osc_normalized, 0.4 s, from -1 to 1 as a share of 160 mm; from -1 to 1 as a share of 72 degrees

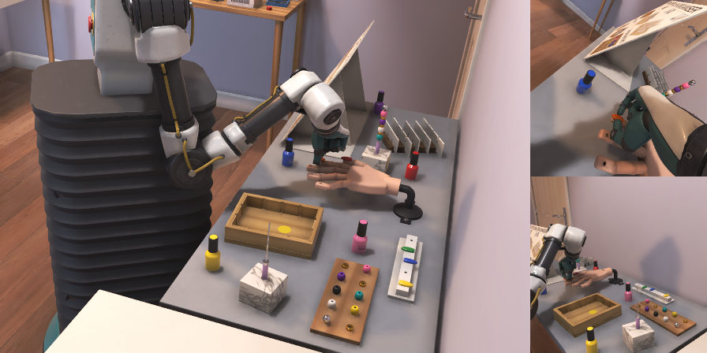R 418 -149 59, 2 2 -100, 60 80 3, 3, tips 18 34 106, 19 58 108, 7 45 64, -10 42 57, -22 41 52. Camera -132 -1349 761, 28 82 -50, 96 -28 7

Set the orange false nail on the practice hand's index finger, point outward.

[0.000, 0.000, 0.000, 0.000, 0.000, 0.000, 0.79, -0.001, -0.041, 0.011, -0.004, 0.051, 0.011, 0.000, 0.000, 0.000, 0.000, 0.000, 0.000, 0.000, 0.000, 0.000]
